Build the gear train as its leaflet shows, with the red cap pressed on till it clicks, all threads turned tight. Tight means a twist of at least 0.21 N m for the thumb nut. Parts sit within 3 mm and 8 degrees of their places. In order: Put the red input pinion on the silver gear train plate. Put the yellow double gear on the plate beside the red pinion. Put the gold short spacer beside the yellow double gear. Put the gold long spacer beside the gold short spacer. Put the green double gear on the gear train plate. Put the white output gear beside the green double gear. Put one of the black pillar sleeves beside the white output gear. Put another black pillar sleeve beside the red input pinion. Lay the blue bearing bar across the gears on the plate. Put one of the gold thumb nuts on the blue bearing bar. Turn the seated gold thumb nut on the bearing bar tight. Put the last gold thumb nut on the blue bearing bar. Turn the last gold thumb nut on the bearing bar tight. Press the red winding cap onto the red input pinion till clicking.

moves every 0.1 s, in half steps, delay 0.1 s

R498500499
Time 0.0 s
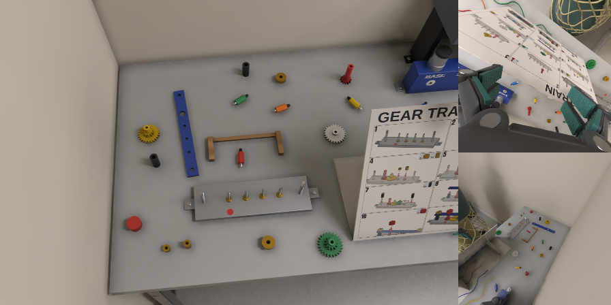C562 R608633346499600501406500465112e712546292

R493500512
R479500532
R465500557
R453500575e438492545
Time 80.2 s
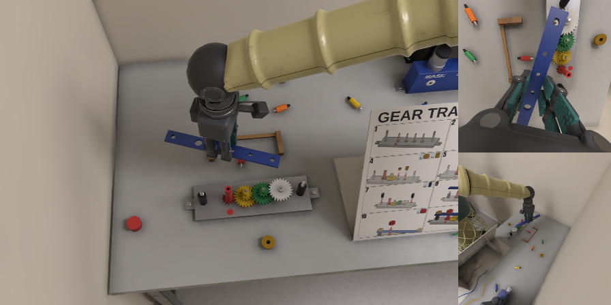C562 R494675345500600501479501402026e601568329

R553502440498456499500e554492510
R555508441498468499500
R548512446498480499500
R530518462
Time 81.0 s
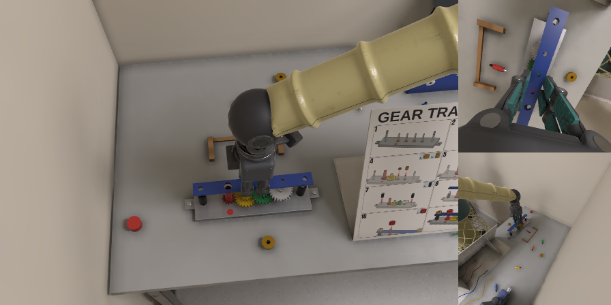C562 R509681329500600500511500401026e614564330

hold
hold
hold
R500500500
R500504500e503508505
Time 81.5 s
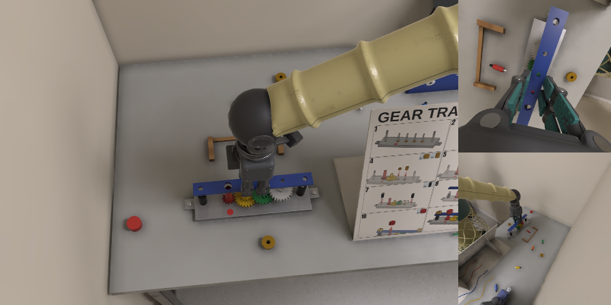C562 R509680329500600500510500401026e614564330

R500508500
R500510500
R500510500
R500508500
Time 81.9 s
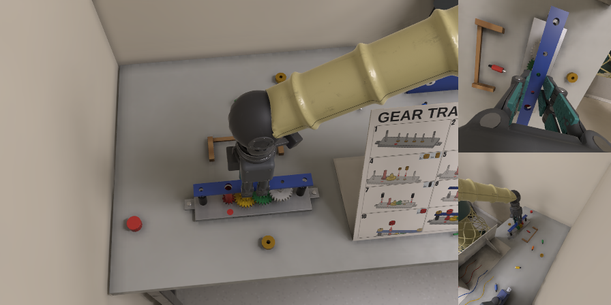C562 R509682329500600500510500401026e614566331

R500508500
R500508500
R498508499
R498508499
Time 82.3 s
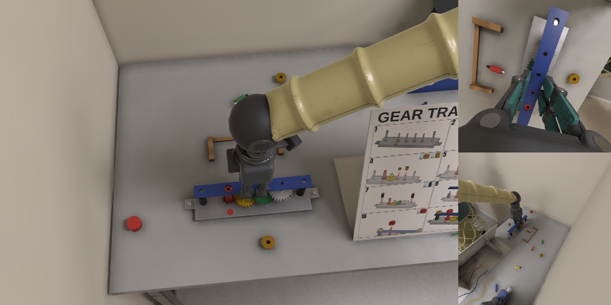C562 R509684329500600500510500401026e613566331

R500510500
R502510501
R500508500
hold
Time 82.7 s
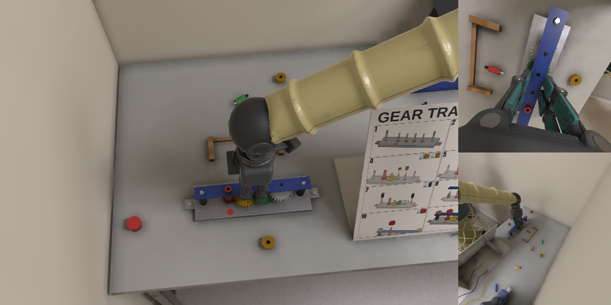C562 R509686329500600500510500401026e612567332

R500502497
hold
hold
R500500500
